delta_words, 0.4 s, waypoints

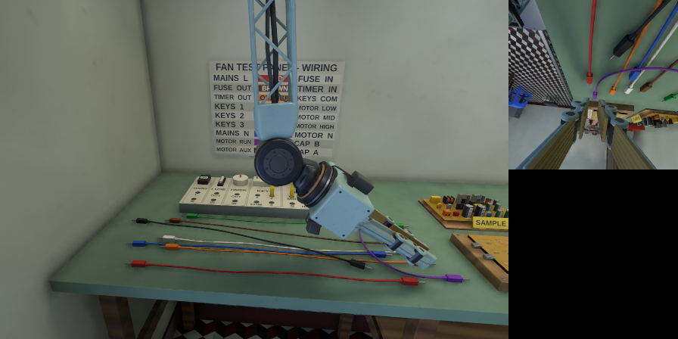R 326 348 447, 84 54 -8, 11 -2 99, 20. Base. Camera 416, 0 36 93, 100 -1 0

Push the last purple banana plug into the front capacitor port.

R right 2 down 23 tipnear 1 ccw 4 tipright 3 B500500500
